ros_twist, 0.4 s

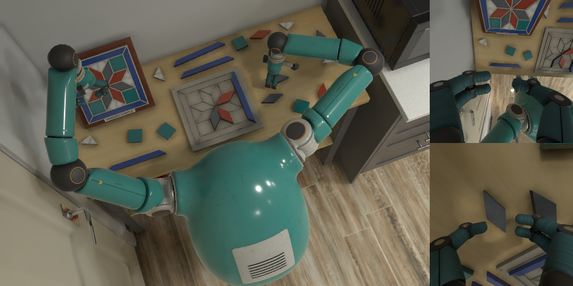R 424 -295 25, -1 1 -100, -80 60 1, 43, tips 0 -31 130, 12 29 130, -12 29 131. L 395 330 368, 1 0 -100, 0 -100 0, 32, tips 0 25 129, 12 -24 131, -12 -24 131. Base. Camera -371 125 1649, 36 -7 -93, -34 -94 -6

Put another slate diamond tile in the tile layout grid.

right_twist: {linear: {x: 0.006, y: -0.015, z: -0.012}, angular: {x: 0.01, y: 0.01, z: 0.00}}
right_gripper: {position: 0.042}
right_thumb: {thumb_x: 0.000, thumb_y: 0.000, thumb_z: 0.000}
right_index: {index_x: 0.000, index_y: 0.000, index_z: 0.000}
right_middle: {middle_x: 0.000, middle_y: 0.000, middle_z: 0.000}
left_twist: {linear: {x: 0.000, y: 0.000, z: 0.000}, angular: {x: 0.00, y: 0.00, z: 0.00}}
left_gripper: {position: 0.032}
left_thumb: {thumb_x: 0.000, thumb_y: 0.000, thumb_z: 0.000}
left_index: {index_x: 0.000, index_y: 0.000, index_z: 0.000}
left_middle: {middle_x: 0.000, middle_y: 0.000, middle_z: 0.000}
cmd_vel: {linear: {x: 0.000, y: 0.000}, angular: {z: 0.000}}
